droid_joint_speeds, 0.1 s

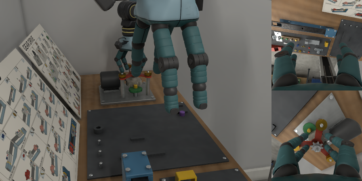R joints 17 86 -51 102 77 -58 66, 351 -460 963, 0 -1 -100, 67 -74 0, 41, tips 18 -29 131, 19 28 131, -19 29 131, -19 -29 131. L joints 73 40 -70 98 -102 100 -35, 489 163 1156, 0 0 -100, 0 -100 0, 112, tips 19 66 131, 19 -66 131, -19 -66 131, -19 66 131. Torso joints 900. Base. Camera 627 473 1286, -28 -88 -39, -95 31 -2

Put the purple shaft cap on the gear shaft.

[0.03, 0.35, 0.05, 0.44, 0.13, -0.05, -0.12, 0.63, 0.000, 0.000, 0.000, 0.000, 0.000, 0.000, 0.000, 0.000, 0.000, 0.000, 0.000, 0.000, 0.00, 0.00, 0.00, 0.01, 0.00, 0.00, 0.00, 0.00, 0.000, 0.000, 0.000, 0.000, 0.000, 0.000, 0.000, 0.000, 0.000, 0.000, 0.000, 0.000, 0.000, 0.000, 0.000, 0.00]
